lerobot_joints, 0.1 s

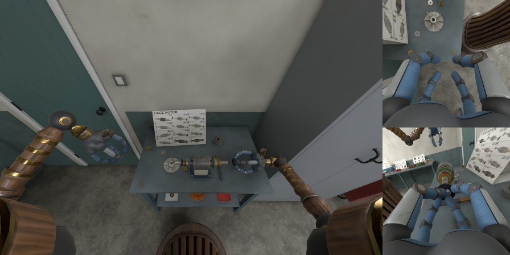R joints 83 42 -96 68 133 -92 38, 540 -305 117, 1 100 -4, 53 -3 -85, 3, tips 0 -14 172, 28 1 179, 0 8 169, -28 -1 179. L joints 91 61 -82 120 90 -99 77, 494 398 285, 0 -42 -91, -67 -67 31, 48, tips 0 34 179, 34 0 179, 0 -34 179, -34 0 179. Torso joints 470. Base. Head 0 46. Camera 115 0 895, 69 0 -72, 0 -100 0
{"right_j1.pos": 82.7, "right_j2.pos": 42.5, "right_j3.pos": -95.8, "right_j4.pos": 68.3, "right_j5.pos": 132.5, "right_j6.pos": -92.4, "right_j7.pos": 37.9, "right_grip.pos": 2, "right_thumb_x.pos": 0.0, "right_thumb_y.pos": -14.5, "right_thumb_z.pos": 172.5, "right_index_x.pos": 27.9, "right_index_y.pos": 1.5, "right_index_z.pos": 179.2, "right_middle_x.pos": -0.1, "right_middle_y.pos": 8.1, "right_middle_z.pos": 169.3, "right_ring_x.pos": -27.9, "right_ring_y.pos": -1.2, "right_ring_z.pos": 179.4, "left_j1.pos": 91.0, "left_j2.pos": 60.5, "left_j3.pos": -81.9, "left_j4.pos": 120.1, "left_j5.pos": 90.3, "left_j6.pos": -99.5, "left_j7.pos": 76.8, "left_grip.pos": 25, "left_thumb_x.pos": 0.0, "left_thumb_y.pos": 34.1, "left_thumb_z.pos": 179.1, "left_index_x.pos": 33.9, "left_index_y.pos": 0.1, "left_index_z.pos": 179.1, "left_middle_x.pos": 0.4, "left_middle_y.pos": -33.7, "left_middle_z.pos": 178.9, "left_ring_x.pos": -33.7, "left_ring_y.pos": -0.3, "left_ring_z.pos": 178.9, "t1.pos": 469.7, "forward.pos": 0.0, "left.pos": 0.0, "turn_left.pos": 0.0, "pan.pos": -0.1, "tilt.pos": 46.1}

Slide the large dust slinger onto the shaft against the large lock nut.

{"right_j1.pos": 81.9, "right_j2.pos": 41.9, "right_j3.pos": -96.2, "right_j4.pos": 66.4, "right_j5.pos": 134.3, "right_j6.pos": -93.3, "right_j7.pos": 36.3, "right_grip.pos": 1, "right_thumb_x.pos": 0.0, "right_thumb_y.pos": -14.2, "right_thumb_z.pos": 172.0, "right_index_x.pos": 6.9, "right_index_y.pos": 0.5, "right_index_z.pos": 168.2, "right_middle_x.pos": -0.2, "right_middle_y.pos": 8.1, "right_middle_z.pos": 169.3, "right_ring_x.pos": -5.4, "right_ring_y.pos": -0.2, "right_ring_z.pos": 167.8, "left_j1.pos": 91.0, "left_j2.pos": 60.5, "left_j3.pos": -82.0, "left_j4.pos": 120.1, "left_j5.pos": 90.2, "left_j6.pos": -99.4, "left_j7.pos": 76.7, "left_grip.pos": 25, "left_thumb_x.pos": 0.0, "left_thumb_y.pos": 34.0, "left_thumb_z.pos": 179.2, "left_index_x.pos": 33.7, "left_index_y.pos": 0.4, "left_index_z.pos": 179.3, "left_middle_x.pos": 0.4, "left_middle_y.pos": -34.0, "left_middle_z.pos": 179.0, "left_ring_x.pos": -34.1, "left_ring_y.pos": -0.4, "left_ring_z.pos": 179.0, "t1.pos": 470.4, "forward.pos": -0.1, "left.pos": 0.0, "turn_left.pos": 0.0, "pan.pos": -0.2, "tilt.pos": 46.2}
